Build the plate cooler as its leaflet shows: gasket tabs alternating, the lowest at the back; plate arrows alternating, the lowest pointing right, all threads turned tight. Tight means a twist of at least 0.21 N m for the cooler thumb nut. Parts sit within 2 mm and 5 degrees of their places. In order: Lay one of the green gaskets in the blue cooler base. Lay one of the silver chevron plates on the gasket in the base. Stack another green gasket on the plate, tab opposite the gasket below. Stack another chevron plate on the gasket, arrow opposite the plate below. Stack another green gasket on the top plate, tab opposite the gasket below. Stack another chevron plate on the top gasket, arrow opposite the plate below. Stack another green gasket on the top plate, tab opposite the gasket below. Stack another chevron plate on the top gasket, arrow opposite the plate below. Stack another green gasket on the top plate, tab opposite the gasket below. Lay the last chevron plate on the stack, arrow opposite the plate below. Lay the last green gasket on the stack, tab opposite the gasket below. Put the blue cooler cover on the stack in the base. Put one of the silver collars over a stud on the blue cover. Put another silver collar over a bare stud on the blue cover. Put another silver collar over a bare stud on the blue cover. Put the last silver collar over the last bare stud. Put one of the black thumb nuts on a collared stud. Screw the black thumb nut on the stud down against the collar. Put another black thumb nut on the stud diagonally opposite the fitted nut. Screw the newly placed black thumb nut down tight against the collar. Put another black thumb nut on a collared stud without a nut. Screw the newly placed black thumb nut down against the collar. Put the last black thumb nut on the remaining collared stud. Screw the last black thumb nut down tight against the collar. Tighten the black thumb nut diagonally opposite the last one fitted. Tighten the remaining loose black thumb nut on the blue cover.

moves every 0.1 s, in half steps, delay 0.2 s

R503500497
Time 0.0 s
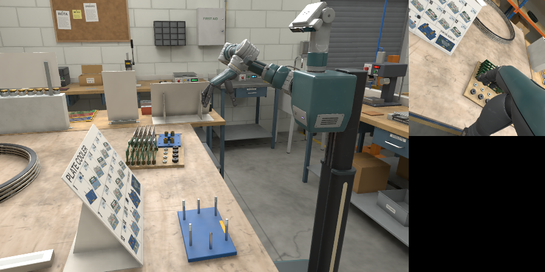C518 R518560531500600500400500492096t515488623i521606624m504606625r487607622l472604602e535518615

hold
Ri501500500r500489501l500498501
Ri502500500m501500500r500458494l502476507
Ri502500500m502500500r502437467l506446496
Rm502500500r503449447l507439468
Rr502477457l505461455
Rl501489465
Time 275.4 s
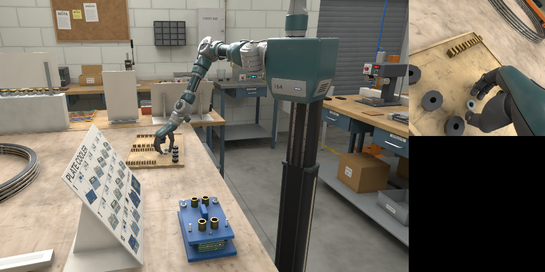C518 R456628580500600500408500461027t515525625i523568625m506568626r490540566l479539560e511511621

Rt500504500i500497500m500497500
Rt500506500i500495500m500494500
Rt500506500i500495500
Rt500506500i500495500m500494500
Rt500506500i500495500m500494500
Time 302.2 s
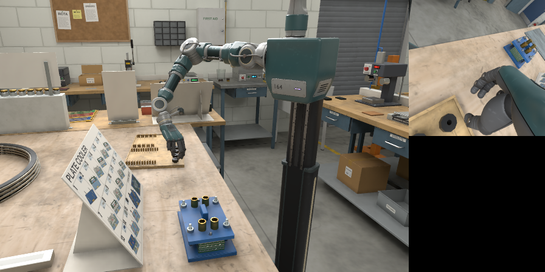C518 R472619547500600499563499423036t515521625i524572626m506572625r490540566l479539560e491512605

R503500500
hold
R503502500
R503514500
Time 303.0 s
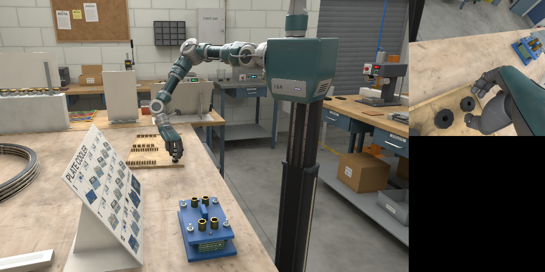C518 R470624555500600500566500425036t515521625i524572626m506572625r490540566l479539560e491514605

R504502499
hold
Rt500503500i500496500m500497500
Rt500506500i500494500m500495500
Ri500494500m500495500
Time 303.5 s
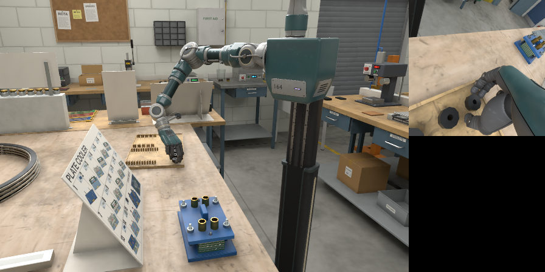C518 R470627555500600500566500425036t515521625i524572626m506572625r490540566l479539560e491517605

Rt500505500i500494500m500495500
Rt500500499m500495500
Ri499499500m500495500
R503500500t500503499i499497499m500499499
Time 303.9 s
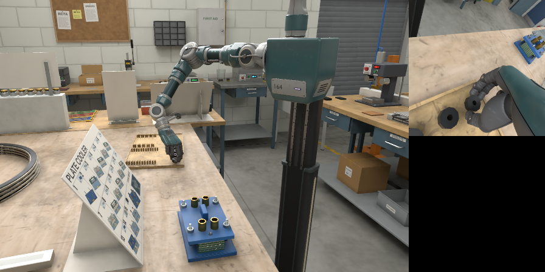C518 R470627555500600500566500425025t515526625i524566626m506566626r490540566l479539560e491517605

Rt501509499i499496499m500499499r500500498l500501499
R503498500t501508499r500500497l500500497
R503488500
R503476500t500506499r500500497l500500497
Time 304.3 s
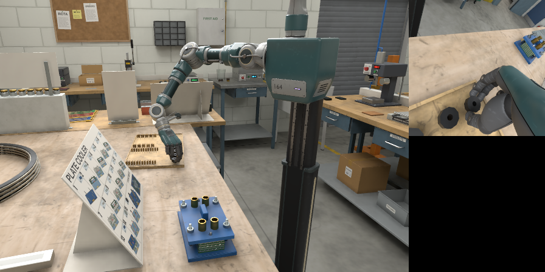C518 R470627555500600500566500425024t515526624i524565626m506565625r490540566l479539559e491517605

R504450499r500500497
R504434499
R503450500r500501498l500501498
R503480500t501507499
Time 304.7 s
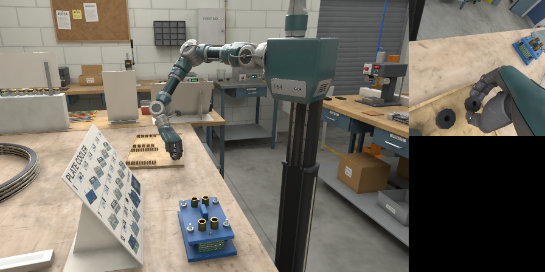C518 R470622555500600500566500425023t515527624i524565626m506565625r490540562l479539556e491512605

Ri500495499
Rm500498499r500501499
hold
hold
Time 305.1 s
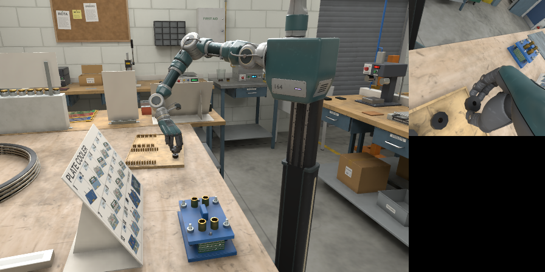C518 R470616555500600500566500425023t515527625i524565626m506565625r490541560l478540554e492507605

R518488458500494500500
R535480418500488500500
R544478395501486501500
R544480395500486503500
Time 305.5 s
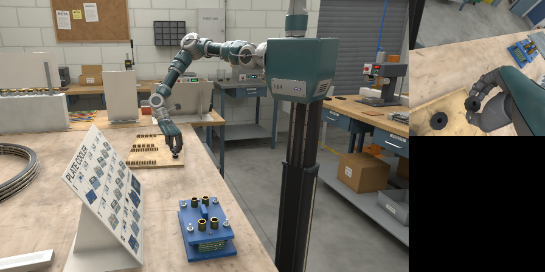C518 R471615552500600500567500425023t514527625i525564626m506565625r490541559l478540554e492507605

R543480397499486501500
R542480398497488500500
R543482400500488500500
R544484398500488500500e484590460
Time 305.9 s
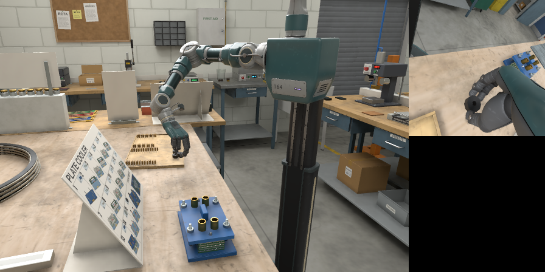C518 R479611531499600500574501433023t514527625i525564626m506565625r490541559l478540554e490518604

R546484397500488500500
R544484395499488501500
R544488398499488501500
R544488398500488500500
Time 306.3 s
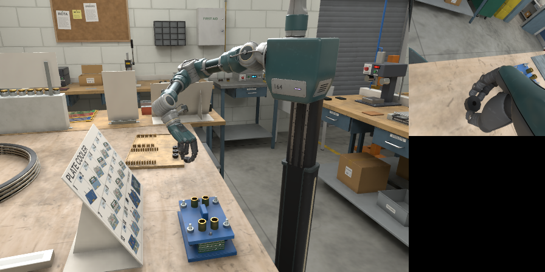C518 R487608510499600500580501440023t514527625i525564626m506565625r490541559l478540554e487537596

R544490398500488500500
R544490398499488501500
R544492398499488501500
R544490398500488500500
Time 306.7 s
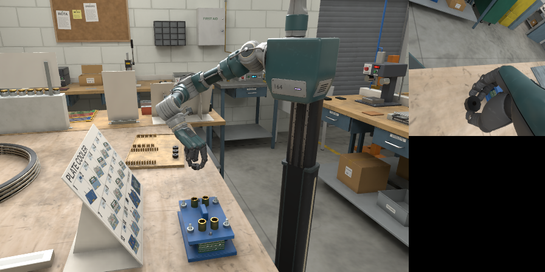C518 R496606488498600500585501447023t514527625i525564626m506565625r490541559l478540554e484554577

R544492398500488500500
R544494398499488501500t502507498
R543498402500486503500
R538502412500488503500
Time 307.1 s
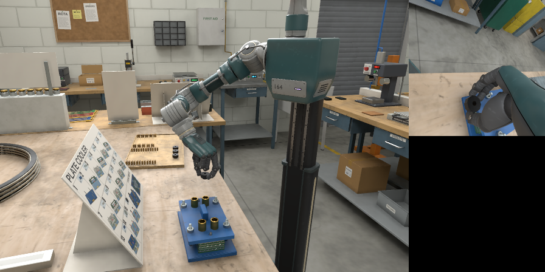C518 R504605467498600500589502454023t514527625i525564626m506565625r490541559l478540554e483563555

R526510443499492501500
R514518474
R506512495
R506504500500498500500
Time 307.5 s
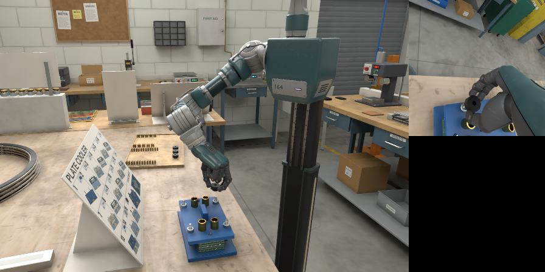C518 R511606449497600500593503462023t515527624i525565626m506565625r490541559l478540554e485566535

hold
R503500497500500500500
hold
R501504499
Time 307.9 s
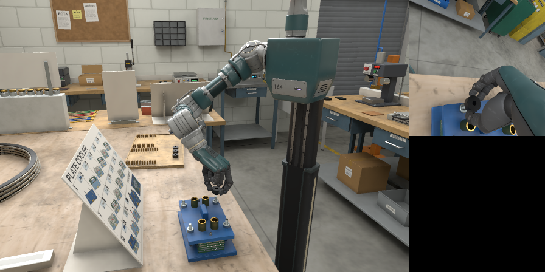C518 R511608448497600499593503463023t515527624i525565626m506565625r490541559l478540554e486566534

R501510499
R503512497
R504510499
R503510500
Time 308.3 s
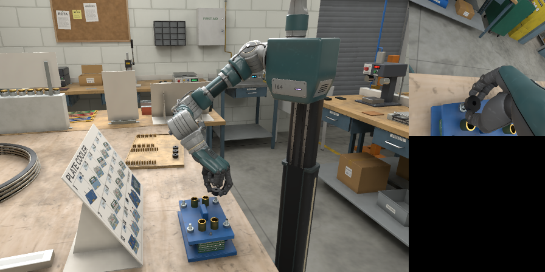C518 R511609448497600499593502463023t515527624i525565626m506565625r490541559l478540554e486567534

R503510500
hold
hold
hold
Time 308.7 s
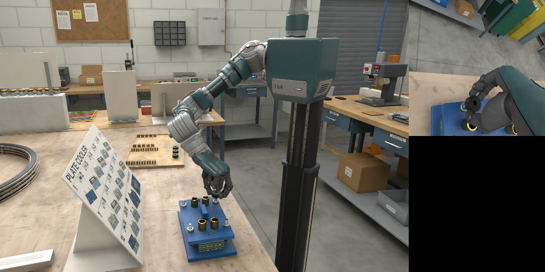C518 R511610447497600499593502463023t515527624i525565626m506565625r490541559l478540554e487567534

R503496503
R503488503
hold
hold
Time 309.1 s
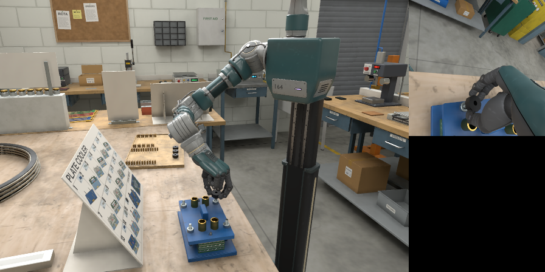C518 R511610447497600499593502463023t515527624i525565626m506565625r490541559l478540554e487567534

hold
R504496502
R503496503
R503500503
R501506501
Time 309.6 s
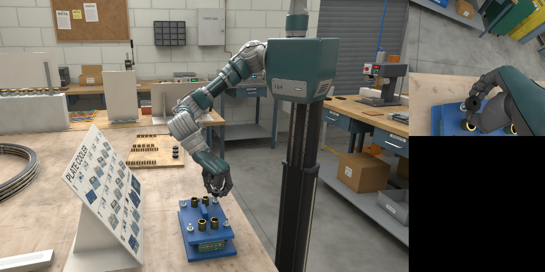C518 R511609448497600499593503463023t515527624i525565626m506565625r490541559l478540554e486567534

R503510500
R503510500
hold
hold
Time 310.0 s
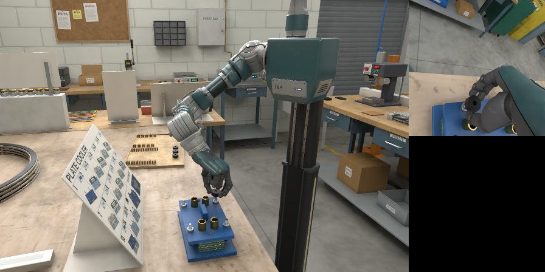C518 R511610448497600499593502463023t515527624i525565626m506565625r490541559l478540554e487567534

hold
R503504500t501510498i498493498m500496499r500501499l500501499
R503508500500504500500t501512498i498492498m500495499r500501498l500501498
R503508500500526500500i498492497
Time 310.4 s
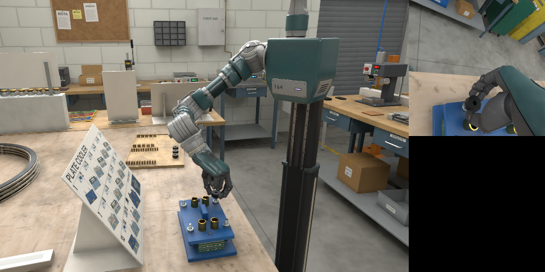C518 R511611448497600499593502463023t515527624i525565626m506565625r490541559l478540554e487567534

R500502500500552500500r499501498
R499500501501578499500l500501499
R499498501500594497500
R500498500499604499500
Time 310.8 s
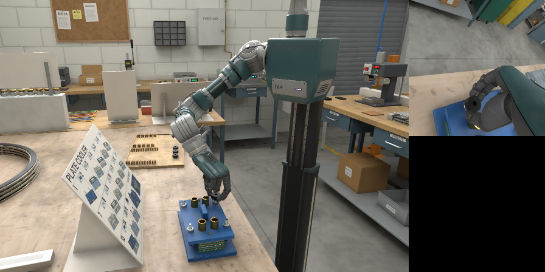C518 R511612448497600500581503441022t515528625i524565626m506565626r490543557l478541552e487569538

R499498501499606499500
R499500501500604497500
R499500501500600497500t501508498i499493498m500496498r500500499
R499500501500584500500t500502499i500497499m500499499
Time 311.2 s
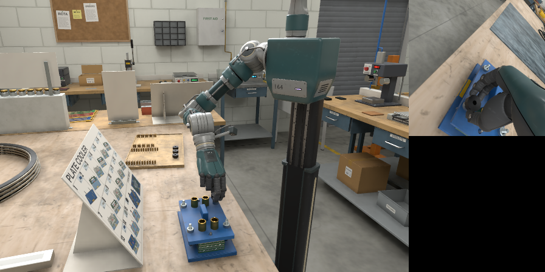C518 R511612448499600501521501402022t515528625i524565626m506565626r490543557l478542551e492574550

R497500500500564500500t499499500i500501500m500501500r500500501
R497500500500536500500t499499500r500500501
R499500501501514501500t499498500i499502500m500502500
Rt500498500i499502500m500503500
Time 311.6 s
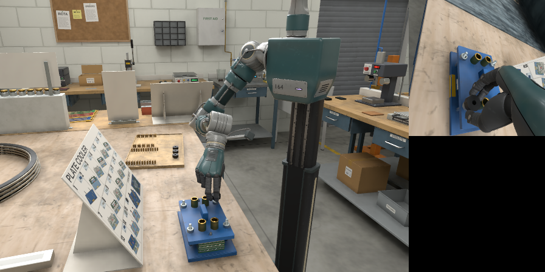C518 R511612448501600501467501406025t515526625i525566626m506566625r490543557l478542551e502583550

R500500500501500501500t500497500i500504500m499504500
Ri500503500m499504501
R501500501499488501500m499504501
R500500503497462503500m499504501
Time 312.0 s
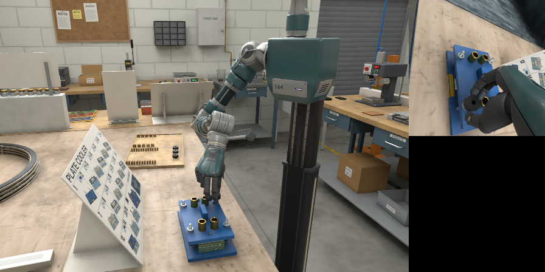C518 R511612448500600501464501407030t515524625i524570626m506568625r490543557l478542551e503584549

R501500504494434503500m499503500
R501498501496410501500
R504498499499396501500i500499500m500499500r500499502l500499501
R503496494499390501500m501498500e447446470
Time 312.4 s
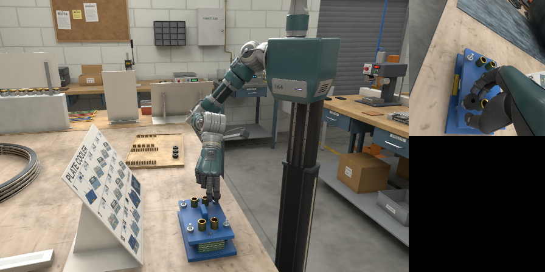C518 R510612449499600499495499400034t515523625i524571626m505573626r490543557l478542551e498580552

R504496496499390501500l500500501
R504496499499390501500l501500501
R504498499499396501500t500506499i499497499m500495499r500498507l501498507
R504498499497410500500t500506500m500494500
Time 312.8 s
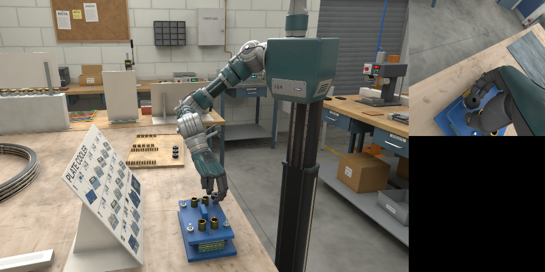C518 R510613448498600500566501425033t515523625i524571626m506571626r490542559l478542552e487570547

R504498499499444499500m500494500
R504498502501500499500t500500499i500499500m500499500
R503498503501552499500t500506498i500495499m500497498r500501500l501500500
R501498504501586499500t501515495i499491498m500493496r500500497l501500498
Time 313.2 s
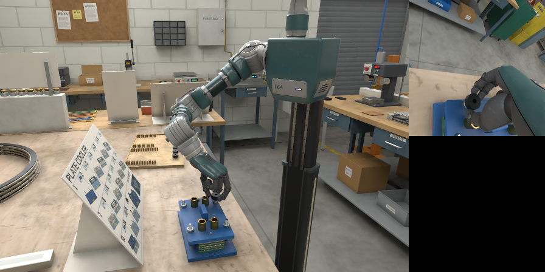C518 R510612448500600498594500467025t516528625i523571625m506566626r490540566l478539559e485566534

R500498503500602497500t502523492i499487497m500489495
R501498501499610499500t502520493m500488495r500500497l501500497e535542569
R501498501499612499500i498487496m499487495r500500497e555560553
R503498500499610499500t502519493l501500498
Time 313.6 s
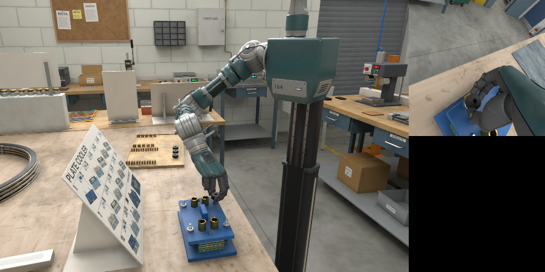C518 R510613449499600500558500419020t515533623i524569625m506566625r490540563l479539557e486568545

R503498500499604499500t501513496i499491498m500492497l500500499
R501500501499590499500t500503499i500498500m501499500r500500501l500500501
R500500500499562499500t500500499i501501500m501502500
R500500500500506503500t500499500i500502500m500502500
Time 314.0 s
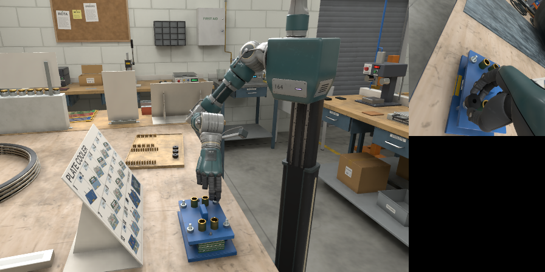C518 R511612449500600499486499401020t516532623i524568625m506565625r490540561l479539555e498580552

R499498499500452503500t500499500i500503500m500503500
R499498499500416503500i500502500m500502500
R500498497500398503500
R504498496500390503500i500499500e443444474
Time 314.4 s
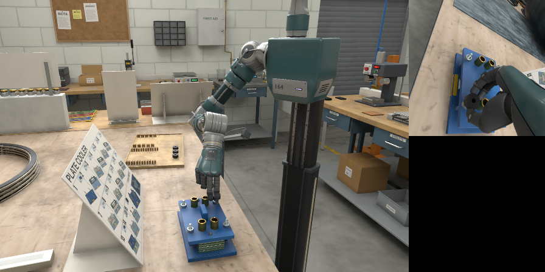C518 R510612449499600499491499400025t515529623i524571625m507568625r490540562l479539556e500582552

R504496496499390501500
R506496497499390501500
R504498499499394501500t500499501i499499500m500497500r500500504l500500503
R506498500500406500500t500501501i499499500m500496500
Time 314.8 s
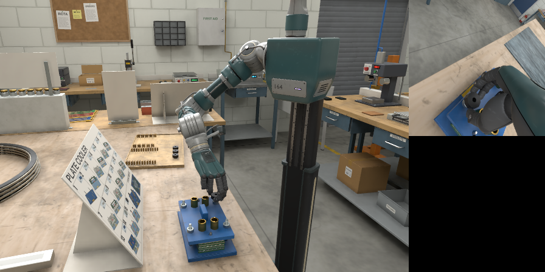C518 R510613448498600499562501422026t515529623i525572625m507569625r490540562l479539556e489571548

R506498500500434500500t500501500i499497499m500499500r500500502
R504498502500488500500t501509497i499493498m500496498r500501498l500500499
R503500503500542497500t501517494i499489497m500492496r500500497l500500497
R501498504500582497500t501516495i499491498m500493497r500500497l501500497
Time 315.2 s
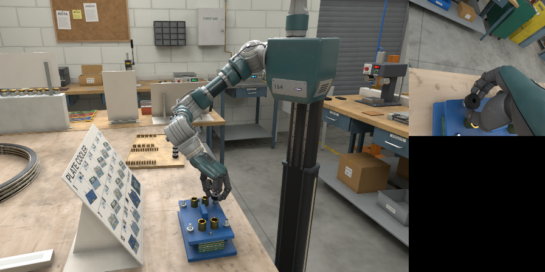C518 R510612448499600499594501467025t516529624i524571625m506567625r490540566l479539559e486566534

R501498504500600497500t502516495i499491498m499492497r500500497
R503498503500608497500t504518494i498489498m499490497r500500497l501501498e526532569
R504498502500610497500i498488497m499490496r500500497l500500498e553556554
R503498500499612499500t504519493i498486497m500489496r500500497l500500498
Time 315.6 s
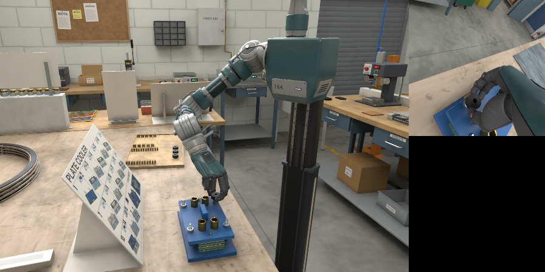C518 R510613449499600499561500421021t514533623i524570625m506567624r490540562l479539556e487569545

R503498500499608499500t503515495i499489497m500492497l500500499
R503498500499594499500t501505499i500497500m500498500r500500501
R503500500499572499500t499500500i500501500m500502500l500500501
R501498499499518501500t500499500i499502500m500503500
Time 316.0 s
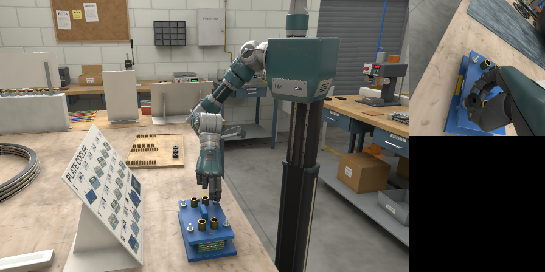C518 R511612449500600499490499401020t515532623i524570625m506565624r490540559l479540554e499580553

R499500499500464503500
R497498497500422503500e440454509
R500498497500402503500
R502496496500390503500i500499500
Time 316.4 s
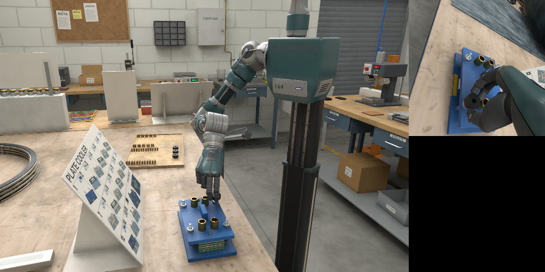C518 R511613449499600499488499401025t515530624i524572625m506568624r490540560l478540555e502583552

R504496496499386501500e449450457
R504496496499388501500
R506496497497392500500t500499501i501500500m501500501r500500506l500499505
R504496499499406501500t500497501i500499500m501502501
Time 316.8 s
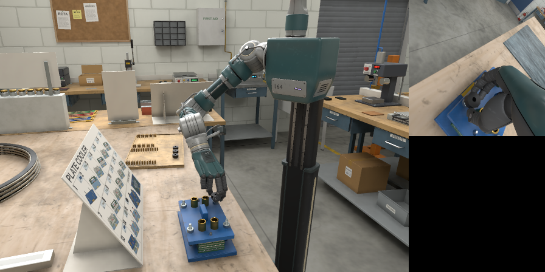C518 R510613448499600499561500421025t515531623i523572625m506568624r490540560l478540555e490572548

R506498500500430500500t501507498i499495499m500497499r500501503l500500503
R504498502500484500500t502515495i499491498m500493497r500500497l501501498
R501498501501538499500t501513496i499493499m500494498r500500497
R503498503500578497500t501514496m500494499r500500497
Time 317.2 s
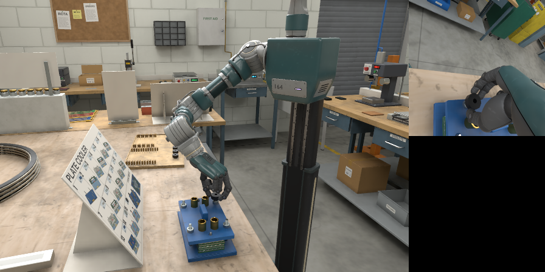C518 R510613448499600499595500467024t516530624i523570625m506568624r490540565l478539559e487567534

R503498503500598497500t501514496i499493499m500493498r500500497l500500498
R503498503499608499500t502517495i499492498m500492498l500500498
R503500500499610499500t502520493i499489497m500490496r500500497l500500498e534536556
R503500500500610497500r500500497l500501498
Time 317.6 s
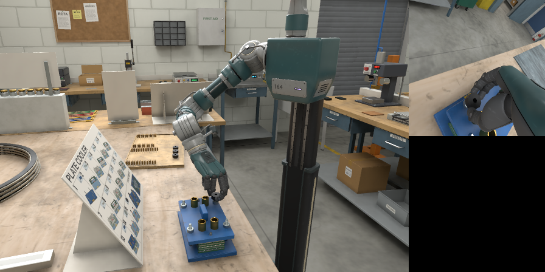C518 R510613449500600499563500422022t515532623i523570625m506568625r490540561l479540556e488570545

R503500500500608497500t502517495m499490497l500500498
R501500499499596499500t501507498i499496499m500497499r500500501l501500500
R501500499500576500500t499500500i500501501m500501501l500500501
R501500499500524503500t500500499i500502500m500503500l500500502
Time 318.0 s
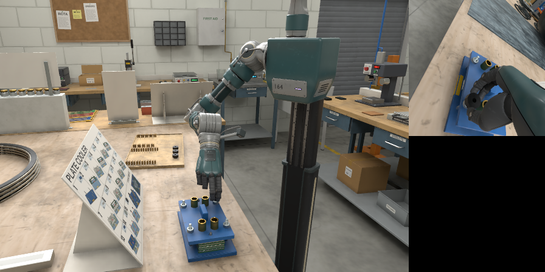C518 R511612449500600499491499400021t516532624i524569625m506567624r491540558l479540553e497579553

R500500497500468503500t500500499i500503500m500503500
R497500497500424503500
R497498497500402503500t500501500i500501500m500500501
R500496497498394504500i500498500m500499500e438440484
